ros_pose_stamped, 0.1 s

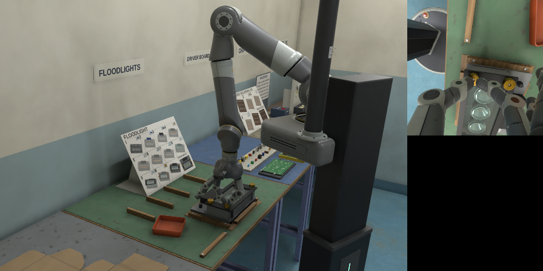R 286 178 114, 0 -1 -100, 87 50 0, 2, tips 0 -14 176, 30 111 167, 0 11 178, -30 111 167. Base. Camera -789 1114 830, 76 -57 -31, -59 -81 4
pose: {position: {x: 0.2857, y: 0.1776, z: 0.1138}, orientation: {x: 0.502, y: 0.865, z: -0.004, w: 0.003}}
gripper: {position: 0.0022}
thumb: {thumb_x: 0.0000, thumb_y: -0.0142, thumb_z: 0.1760}
index: {index_x: 0.0303, index_y: 0.1111, index_z: 0.1674}
middle: {middle_x: 0.0000, middle_y: 0.0113, middle_z: 0.1783}
ring: {ring_x: -0.0303, ring_y: 0.1110, ring_z: 0.1675}
base: {forward: 0.0000, left: 0.0000, turn_left: 0.000}

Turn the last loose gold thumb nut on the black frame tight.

pose: {position: {x: 0.2853, y: 0.1764, z: 0.1127}, orientation: {x: 0.709, y: 0.705, z: -0.005, w: 0.002}}
gripper: {position: 0.0000}
thumb: {thumb_x: 0.0000, thumb_y: 0.0050, thumb_z: 0.1664}
index: {index_x: 0.0303, index_y: 0.1031, index_z: 0.1724}
middle: {middle_x: 0.0000, middle_y: -0.0175, middle_z: 0.1627}
ring: {ring_x: -0.0303, ring_y: 0.1030, ring_z: 0.1725}
